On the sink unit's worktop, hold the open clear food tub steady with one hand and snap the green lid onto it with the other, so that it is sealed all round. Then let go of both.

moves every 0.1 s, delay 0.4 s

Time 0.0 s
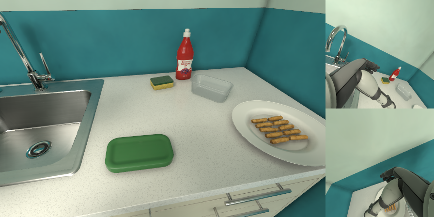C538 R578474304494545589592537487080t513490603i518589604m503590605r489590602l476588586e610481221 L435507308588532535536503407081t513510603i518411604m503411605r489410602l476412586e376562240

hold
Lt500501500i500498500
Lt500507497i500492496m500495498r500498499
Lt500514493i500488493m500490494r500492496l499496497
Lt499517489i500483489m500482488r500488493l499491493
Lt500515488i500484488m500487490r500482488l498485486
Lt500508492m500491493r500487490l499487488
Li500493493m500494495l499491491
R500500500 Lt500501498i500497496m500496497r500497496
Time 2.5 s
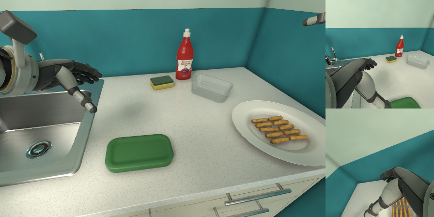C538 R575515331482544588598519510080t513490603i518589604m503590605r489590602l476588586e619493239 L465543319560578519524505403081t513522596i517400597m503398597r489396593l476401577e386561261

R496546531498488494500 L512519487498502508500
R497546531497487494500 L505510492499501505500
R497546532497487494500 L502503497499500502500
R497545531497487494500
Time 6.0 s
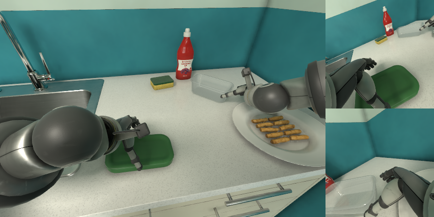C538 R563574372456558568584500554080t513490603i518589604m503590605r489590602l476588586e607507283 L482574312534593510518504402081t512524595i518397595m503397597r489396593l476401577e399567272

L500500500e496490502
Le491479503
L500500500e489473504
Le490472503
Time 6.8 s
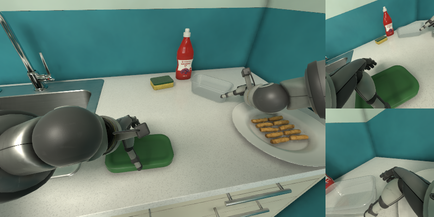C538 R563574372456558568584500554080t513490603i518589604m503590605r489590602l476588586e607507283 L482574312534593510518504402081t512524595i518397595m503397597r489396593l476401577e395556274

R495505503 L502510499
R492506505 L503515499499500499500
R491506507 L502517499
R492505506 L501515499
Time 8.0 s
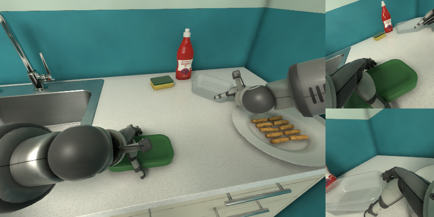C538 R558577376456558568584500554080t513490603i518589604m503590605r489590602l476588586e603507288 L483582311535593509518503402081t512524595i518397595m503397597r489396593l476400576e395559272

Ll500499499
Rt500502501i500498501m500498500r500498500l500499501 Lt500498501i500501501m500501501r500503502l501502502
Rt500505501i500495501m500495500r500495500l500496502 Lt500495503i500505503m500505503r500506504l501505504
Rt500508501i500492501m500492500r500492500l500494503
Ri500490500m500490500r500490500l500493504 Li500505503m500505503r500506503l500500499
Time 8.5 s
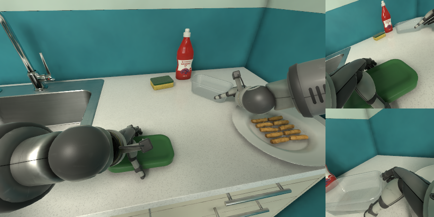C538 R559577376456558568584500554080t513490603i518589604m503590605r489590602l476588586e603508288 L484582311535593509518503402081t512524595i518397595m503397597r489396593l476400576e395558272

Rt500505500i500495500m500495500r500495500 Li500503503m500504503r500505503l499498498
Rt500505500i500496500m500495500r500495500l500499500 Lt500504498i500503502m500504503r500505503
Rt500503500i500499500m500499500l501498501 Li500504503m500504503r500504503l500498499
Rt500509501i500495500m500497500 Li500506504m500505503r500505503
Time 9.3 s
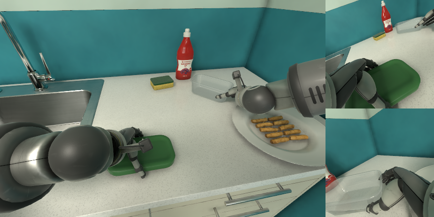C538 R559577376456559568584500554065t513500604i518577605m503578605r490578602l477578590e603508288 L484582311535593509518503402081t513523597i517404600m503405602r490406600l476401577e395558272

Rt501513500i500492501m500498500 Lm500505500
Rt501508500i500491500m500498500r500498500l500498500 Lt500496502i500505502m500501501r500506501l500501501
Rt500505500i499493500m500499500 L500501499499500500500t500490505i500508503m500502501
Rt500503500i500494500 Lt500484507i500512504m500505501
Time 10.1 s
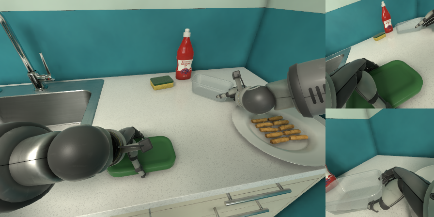C538 R559577376456559568584500554058t513505605i518578605m503574605r490571602l477572592e603508288 L483582311535593509518503402081t513521598i518409603m503412606r490412602l476401577e395558272

Ri500497500 Lt498487503m500510500r500505501l500501501
Rt501501500
Lt496488503i499516504
Ri500498501
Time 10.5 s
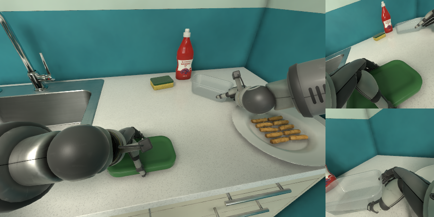C538 R559577376456559568584500554060t512503605i518577605m503575605r490571602l477572592e603508288 L483582311535593509518503402081t514518600i518409604m503412605r490412602l476402578e394558272

Rt500502500 L500498501t495489503i499518505m501511501l500501501
L501493501
Ri500498500 L503482505500501500500
Rt500503500i500497500 L507473509500502500500
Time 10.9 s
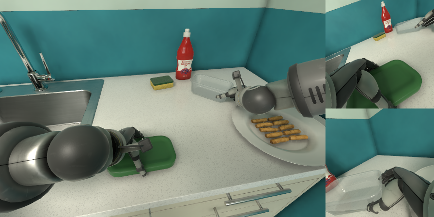C538 R559577376456559568584500554061t513502604i518577605m503575605r490571602l477572592e603508288 L483582311535593509518503402081t514517600i518409603m503412605r490412602l476403579e394558272

L513468518500504500500
R499500499500499500500 L519468525500505500500
R498501499500497500500t500502500i500498500 L523471532500507500500t496489503i499516504r501506501e522480522
R495501498500496500500 L526475535500508500500e524482521
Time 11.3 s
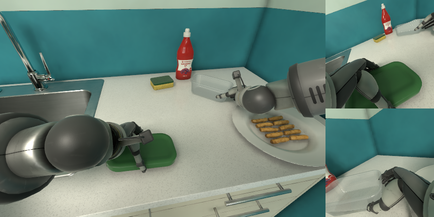C538 R559577376456558568584500554061t513502604i518577605m503575605r490571602l477572592e603508288 L484577312535593509517503401081t513518600i518410604m503412605r490412602l476404580e395556274

R491502496499494500500e514519493 L528481538500508500500e527486520
R490501495499491500500e526537485 L529486540500508500500
R493500495500490500500e527541482 L530492541500509500500
R491498495501489500500i500499500m500501500r500506500l500501500e520532484 L531494542501509499500
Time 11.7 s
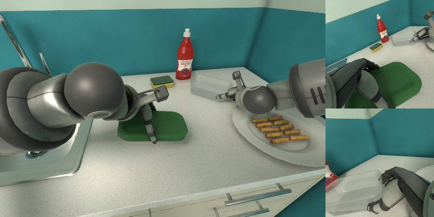C538 R558577375454558567582500557061t513502604i518577605m503575605r490571602l477572592e603508288 L493564324535593505509502400081t513519599i518410604m503413605r490413602l476404580e403548282

R489498494501489500500t500499500i500501500l500506499e513521488 L529497542501508499500
R489499494501489500500e507512492 L530498542501508500500
R490500495500490500500e504506495 L531499542500509500500
R492500496500492500500 L530500541500509500500
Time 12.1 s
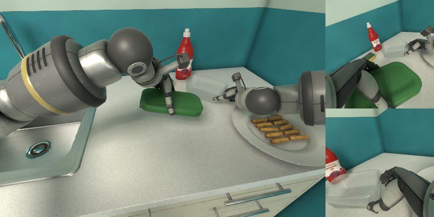C538 R554578373446559560575500566058t513504604i518575605m503575605r490571602l477572592e611519283 L505559341536593500496502400081t513519599i518410604m503413605r490413602l476404580e415543290

R494501498500494500500 L528503540501508500500
R496500499 L527503537501508499500e544484506
R498499499500498500500 L524502533500507499500e543477503
L519500529501505500500e543478500
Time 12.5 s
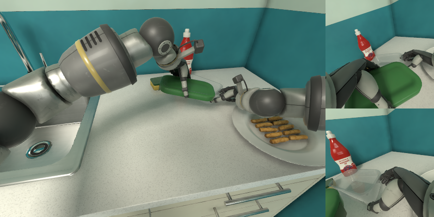C538 R549577371438559552564500577060t513503604i517576605m503576605r490577602l477578591e615526280 L518558358536593495483502402081t513519599i518410604m503413605r490413602l476404580e431540296

R500501500 L514501521501503500500t497490503m502511501r500507502e536487498
L509501513501502500500e525492498
L503500506
Lr500505501
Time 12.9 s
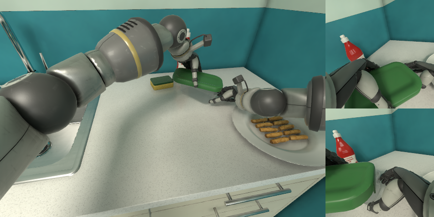C538 R547577370435559549560500580060t513503604i517576605m503576605r490577602l477578591e615526279 L529558373535593491472502404081t513519599i518410604m503413605r490413602l476404580e450534299

hold
hold
L500501500
hold
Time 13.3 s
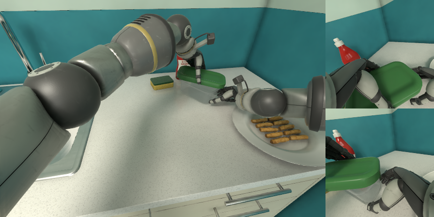C538 R547577370435559549560500580060t513503604i517576605m503576605r490577602l477578591e615526279 L532559378535593491469503405081t513519599i518411604m504413606r490413602l476404580e462530298

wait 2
R500500500500503501500t500497500i500503500m500503500r500503500l500502499e500505501 L499498500499502498500
R500500500501506501500t500493500i500506500m500507500r500506500l500505498e499509502 L498497499499504497500
R499500500501509501500t500490500i500507500m500510500r500509500l499507497e499514503 L496496499499505495500e493498501
R498498500501511501500t500489499i500509499m500511500r500508500l499509496e499522503 L496495498499505494500e492497501
R499500500501513501500i500507499r500507500e498529503 L495495498498505495500t498489503i498516504r501506501e493499501
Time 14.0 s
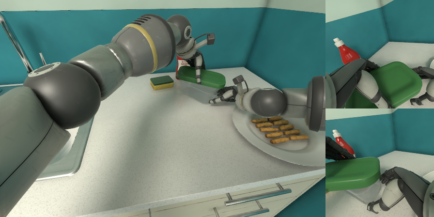C538 R547577370435559549560500580060t513503604i517576605m503576605r490577602l477578591e615526279 L532559378535593491469503405081t513519599i518411604m504413606r490413602l476404580e462530298

R499501503500515501500r500505500e493522509 L497497499498504496500e495500501
R495500504500515502500 L498497499499504496500
R489500504501511502500l500502499e481485523
R492502503502508501500e480465523
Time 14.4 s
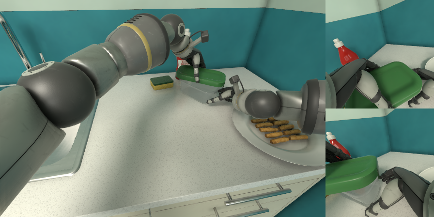C538 R547577370441557557569500572080t512493604i518584605m503586605r490585602l476584588e615532280 L531557377540591487463503407081t513519599i518411604m504413606r490413602l476404580e459530298

R498500504502508500500e482467518
R500501504501508499500e485483514
R497501504500506500500e487492512
R495501503500505500500e489495510
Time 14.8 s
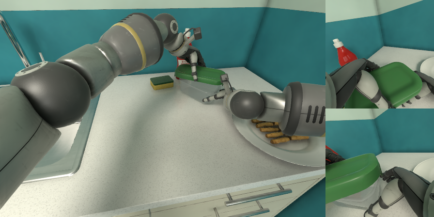C538 R545577372453555568583501556080t512489603i518589604m503589605r489590602l476587586e608530288 L530556376544588484459504409081t514519599i518411604m504413606r490413602l476404580e458530298

Re492496506
R499500500500502500500
hold
R500501501500500500500
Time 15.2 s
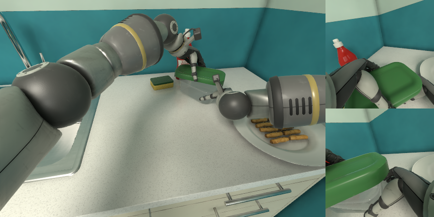C538 R544578373460554574588500548080t512489603i518589604m503589605r489590602l476588586e602525293 L531556376544588484459504409081t514519599i518411604m504413606r490413602l476404580e458530298

hold
hold
hold
hold
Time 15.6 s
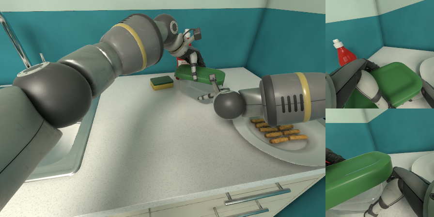C538 R544578374462554575589500545080t512489603i518589604m503589605r489590602l476588586e601525295 L530556377544588484459504409081t514519599i518411604m504413606r490413602l476404580e458530298

Rt500501500i500499500m500499500r500499500l500499500
Rt500504501i500496501m500496500r500495500l500497502
Rt500508501i500493501m500492500r500492500l500495503
Rt500509501i500493501m500490500r500490500l500493504 Lt496489503i499516504
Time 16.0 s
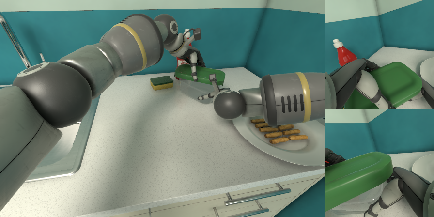C538 R544578374462554575589500545080t512489603i518589604m503589605r489590602l476588586e601525294 L530556377544588484459504409081t514519599i518411604m504413606r490413602l476404580e458530298

Ri500494500m500490500r500490500l501492504
Rt500506500i500496500m500495500r500496500l500497502
Rt500505500i500496500m500496500r500496500l500497501
Rt500503500i500499500m500499500r500497500l500497501
Rt501510501i500495501m500498500r500496500l500497501
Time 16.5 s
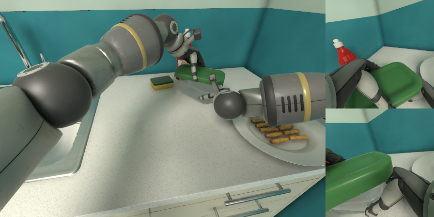C538 R544578374462554575589500545070t513498604i518581606m503580605r490581602l476582589e601525294 L530556377544588484459504409081t514519599i518411604m504413606r490413602l476404580e458530298

Rt501517501i500491501m500497500
Rt501520500i500488501m500496500
Rt501518499i500486500m500494499r500499500
Rr500498500l500500499
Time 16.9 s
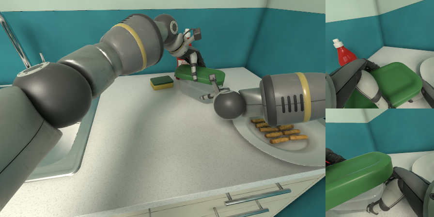C538 R544578374462554575589500545064t512500604i518579605m503576605r490576602l477576591e601525294 L530556377544588484459504409081t514519599i518411604m504413606r490413602l476404580e458530298

Ri500486500m500494499
hold
hold
R500500498499497500500t500516499i499488500m500496500
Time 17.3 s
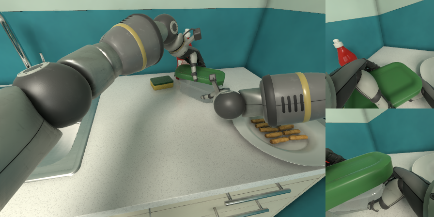C538 R544578374462554575589500545059t513505605i518579605m503575605r490573602l477573592e601525294 L530556377544588484459504409081t514519599i518411604m504413606r490413602l476404580e458530298

R500500495499494499500t500515499
R501499493498491499500t500514499i500489500
R500499493497489498500t500513500i500490501m500497500
R500499493497488498500t500511500i500493501
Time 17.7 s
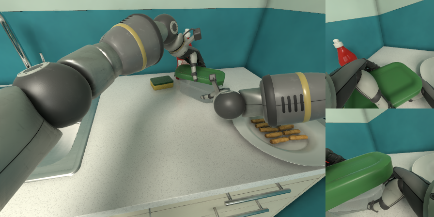C538 R544578374462554575589500545059t513505605i518578605m503574605r490572602l478570593e601525294 L530556377544588484459504409081t514519599i518411604m504413606r490413602l476404580e458530298

R500500492498488498500t500508500i500494501m500498500
R500500492499488499500t500509500i500492501l499502499
R500500493499489499500t500512500i500490501m500497500l499502499
R500499495500491500500t500514500i500489501
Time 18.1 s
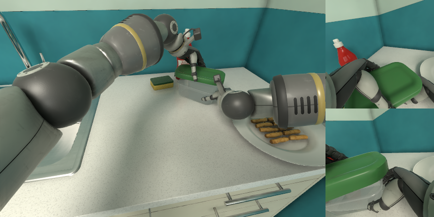C538 R544578372454557568583500556059t512504605i517578605m503574605r490572602l478571593e605524290 L530556377544588484459504409081t514519599i518411604m504413606r490413602l476404580e458530298

R500500497500494500500t500516499i500488500m501496499e506506493
R500500498t501517499
Rt501518499i500487500
Rt501516499i499488500m500496500
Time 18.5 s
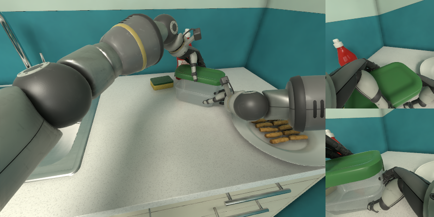C538 R543578368445560558572500569059t512504605i517578606m503574605r490572602l478570593e610524285 L530556377544588484459504409081t514519599i518411604m504413606r490413602l476404580e458530298

Rt500513499i499491500m500497500
Rt500510499i500493500m500498500
Rt500508500i500494501
Rt500505500i500495500m500499500
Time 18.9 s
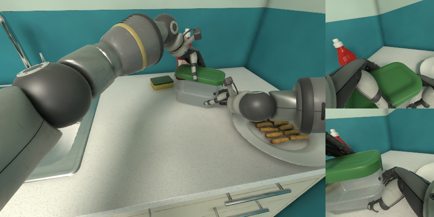C538 R543578367441560555568500573058t512505605i518578605m504574605r490572602l478570593e612526283 L530556377544588484459504409081t514519599i518411604m504413606r490413602l476404580e458530298

R500500500t500503500i500496500
Rt500501500i500497500m500500501 L500501500
Ri500498500m500501500 L498508499502499498500e486503502
Rt501501500 L496517498503498495500e474508502
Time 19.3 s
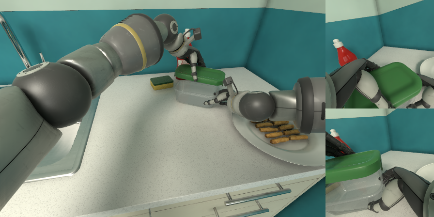C538 R543578367442560555569500573059t512504604i517578605m504574605r490572602l477570593e612526283 L530556377544588484459504409081t514519599i518411604m504413606r490413602l476404580e458530298

Rt501501500 L493522498504497494500e471513501
Ri500499501 L495521498504498494500e475515500
Rt500501500 L497516497504499495500e483513499
Rt500502500i500497500m500498500r500499500 L498512499e491510499
Rt500506500i500494500m500497500r500498500l500500499 L499507500501500499500t495489503i499517504
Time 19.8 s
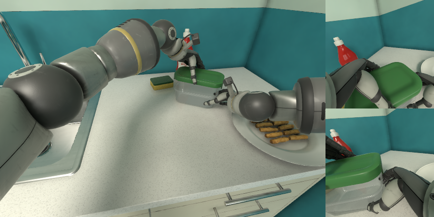C538 R543578367442560555569500573061t513502604i517578605m503575605r490572602l477571593e612526283 L530561376548587487461508408081t514519599i518411604m504413606r490413602l476404580e450533299

Rt500511500i500492500m500496500l500500499 L501506500
Ri500494501l500501499 L502503502
Rt500508501r500498500l499501498 L503500502
Rt500505500i500495500m500498500 L504500502
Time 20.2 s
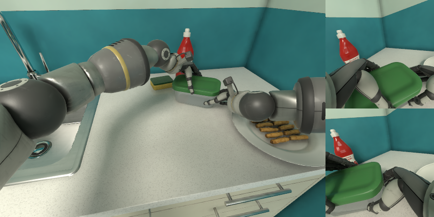C538 R543577367442560555569500573061t513502604i517578605m503574605r490571602l477571593e612526283 L528566375553584492463515408081t514519599i518411604m504413606r490413602l476404580e445537298

Rt500504500i500496500 L504501502500501500500
Rt500503500m500499500 L503502503497501502500
Rl500501500 L503503502495500505500
Rt500502500i500496500 L503503501495500505500
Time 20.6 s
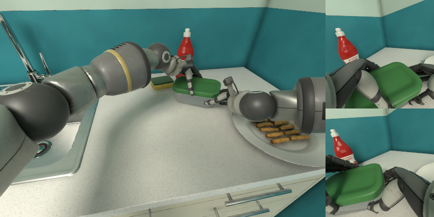C538 R543577367442560555569500573058t512504604i517577606m503573605r490570602l478569593e612525283 L529568376553584492463515408081t513519599i518411604m504413606r490413602l476404580e446538298

L502504500496500504500t499489503m500510500
Rm500499500 L500504500497500502500
Ri501497501 L500504499
Rt501501501
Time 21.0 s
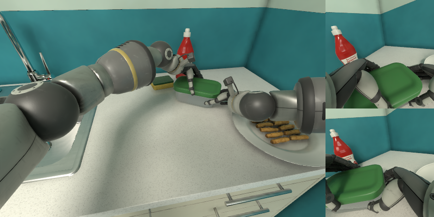C538 R543577367442560555569500573059t512504604i517578605m503574605r490568602l477570591e612525282 L530568377550586488461510408081t511519599i518411604m504413606r490413602l476404580e451537298

hold
Rt501501500 L500502500
Rt501504500i500494500m500498500
Rt501510499i500491500m500496499
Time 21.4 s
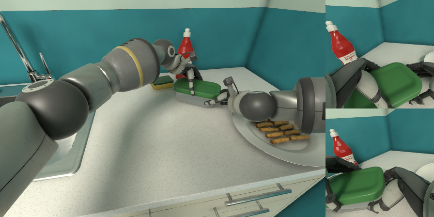C538 R543578367442560555569500573059t512504604i517578605m503574605r490568602l477570592e612526282 L530570377547587484461505408081t512519599i518411604m503413606r490413602l476404580e454537298

Rt501516499i500488500m500495499
Rt501513500i501491501m500496500
Rt501509500i501493500m501498500
Ri500491500m501497500 L500503500t499486504i498519504m501511501
Rt501518499i500486500m501494499 L500506500t499478506i498525504m501514501r500508502l500501501
Rt502530495i500480499m500490498 L500510500t499477506
Rt502531495i500479499 L501514500m501514500
Rm500490499r500499500l500499500 L501520499i498525504l500499499
Rt502525496i500482500m501491499 L501524499t500465507i499521504m500511500r499504501l500501500
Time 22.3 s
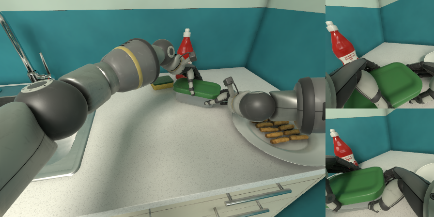C538 R543578367442560555569500573057t512505604i517577605m503573605r490568602l477570592e612526283 L530570377548587485461505408081t513519599i518411604m503413606r490413602l476404580e454537298

Rt502521497i501484500m501492499 L501529499
Rt502517498i501486500m501493499 L502531499l499508506
Rt502512499i501488500m501495500 L502533500
Rt501508500i500490501m501496500 L503533500
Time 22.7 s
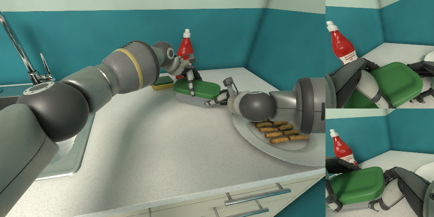C538 R543578367442560555569500573055t512507605i517577605m503572605r490568602l477570592e612526283 L530571378548586486461507408081t515520599i519412605m504414606r491414602l477404580e454538299

Rt501506500i500491501m501497500 L503532500
Rt501505500 L504525500t494466506
Rt501509499i500486500m500494499 L504517500
Rt501518498i500481499m500492499 L504510500
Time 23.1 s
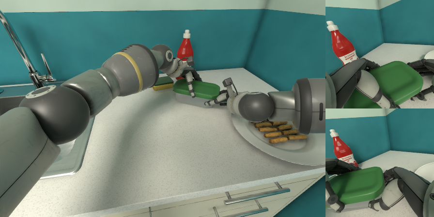C538 R544578368442560555569500572055t512508605i517578605m503573605r490568602l477569592e612526285 L529572378548587486460508409081t521519599i521410604m505413605r491413602l479405580e455540300

Rt501526496i500478499m500491499 L504503500497497501500
Rt501524496i500480499 L503499500
Rt502521497i500485500m501493499 L503497500
Rt502516498i500486500 L502497500
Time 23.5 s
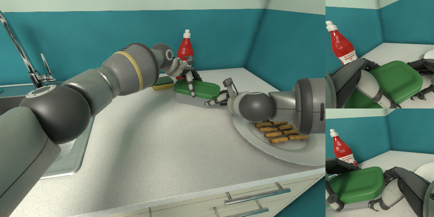C538 R544578367442560555569500572055t513507604i517578605m503572605r490568602l477569592e613526283 L529571377547587485459507409081t521519600i520409604m505413605r490412602l478406581e454539299

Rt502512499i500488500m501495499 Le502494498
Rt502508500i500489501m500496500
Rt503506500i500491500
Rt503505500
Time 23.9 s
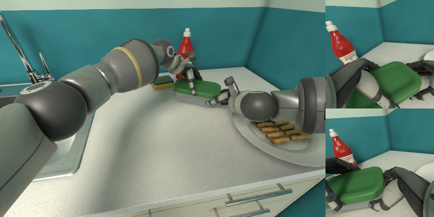C538 R544577366442560555569500573054t511508604i518578605m503572605r490568602l477569592e613525282 L530569376547587484460505408081t519517601i518410604m503412605r489412602l477408583e454537298

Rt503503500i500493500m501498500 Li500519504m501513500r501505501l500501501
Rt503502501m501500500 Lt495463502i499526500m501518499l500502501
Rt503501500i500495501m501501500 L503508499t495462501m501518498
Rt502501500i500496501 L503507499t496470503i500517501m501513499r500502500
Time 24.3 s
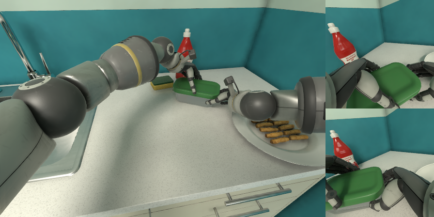C538 R544577367442559556569500572053t511509604i517577605m503572605r490568602l477569592e613525282 L529568377547587485461505408081t520516601i518412605m503413606r489413603l476410584e454536299

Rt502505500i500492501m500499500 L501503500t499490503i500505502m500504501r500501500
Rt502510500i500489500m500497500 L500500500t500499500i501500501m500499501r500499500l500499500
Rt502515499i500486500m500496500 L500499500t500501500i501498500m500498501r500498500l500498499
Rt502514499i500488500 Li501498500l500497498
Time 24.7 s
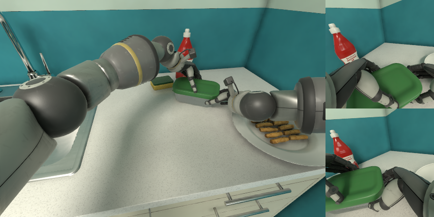C538 R544577367442560555569500573054t512507605i517577605m503571605r490568602l477569592e613526283 L529568377547587484462504408081t520512603i517417605m503417605r489416603l477413586e454535299

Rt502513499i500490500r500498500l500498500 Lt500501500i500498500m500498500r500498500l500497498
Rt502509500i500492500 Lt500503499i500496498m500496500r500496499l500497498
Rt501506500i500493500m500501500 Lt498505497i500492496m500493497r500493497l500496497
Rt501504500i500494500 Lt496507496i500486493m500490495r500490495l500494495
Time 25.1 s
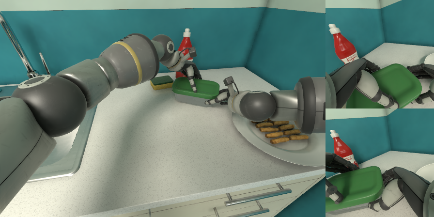C538 R543577367442559555569500573052t512507604i517575605m503569605r490568602l477569592e613525282 L529567377547587484461504408081t520512603i518415606m503416606r489415603l477412585e454535298

Rt501503500i500495500 Lt494506496i500489494m501489494r500489494l499491492
Rm500501500 Lt494503498i500490494l499492493
Rt500503500i500496500 Lt497501499i500495496l499495496
Li500496497l500499499
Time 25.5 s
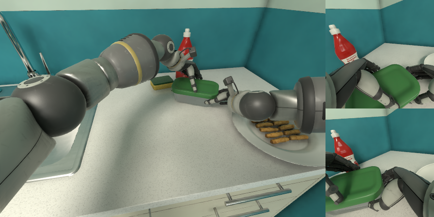C538 R543577367441559555568500573051t513507605i517576605m503567605r490566602l477568592e612525282 L529567377547587485461505408081t520516602i518413605m503411606r489411602l477409583e454535298

Ri500495500 Li500497497l500501501
Rt500505500i500494500 Li500497497l500502502
Li500497498
Ri500495500 Li500497497
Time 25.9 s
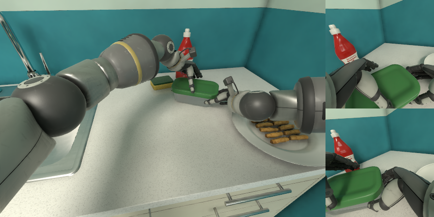C538 R543577367441559555569500573053t513506605i517575605m503569605r490566602l477568592e612525282 L529567377547587485461505408081t513521599i518404601m504401600r489400596l476401577e454535298

Li500497497
Rt499504500i500496500 Li500497497
Li500497497
L500502500i500497497
Rt500503500 Li501497497
Li501497497
